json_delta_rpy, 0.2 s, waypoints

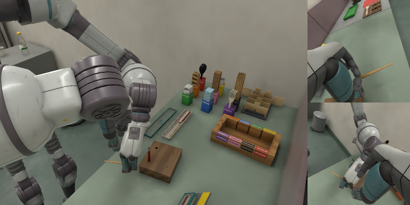R 617 90 288, 1 0 -100, -58 81 -1, 16, tips 21 33 153, 23 84 155, 8 54 93. L 565 164 64, -2 -2 -100, -59 81 -1, 0, tips 24 -45 133, 28 -67 135, 8 -55 79. Camera 976 -158 706, -56 59 -58, 73 68 0

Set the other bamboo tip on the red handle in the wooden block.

{"right": {"position": {"x": -43.4, "y": 17.1, "z": 13.0}, "rotation": {"roll": 0.2, "pitch": 0.4, "yaw": 0.0}, "grip": 0.14, "thumb": {"thumb_x": -0.1, "thumb_y": 0.1, "thumb_z": 0.0}, "index": {"index_x": -0.2, "index_y": 0.3, "index_z": 0.0}, "middle": {"middle_x": 0.0, "middle_y": 0.0, "middle_z": -0.5}}, "left": {"position": {"x": -4.6, "y": -2.8, "z": 46.2}, "rotation": {"roll": -4.4, "pitch": 5.5, "yaw": -0.2}, "thumb": {"thumb_x": -0.1, "thumb_y": -2.8, "thumb_z": -1.1}, "index": {"index_x": 0.6, "index_y": 3.8, "index_z": -2.1}, "middle": {"middle_x": 0.0, "middle_y": -0.2, "middle_z": -0.1}}}
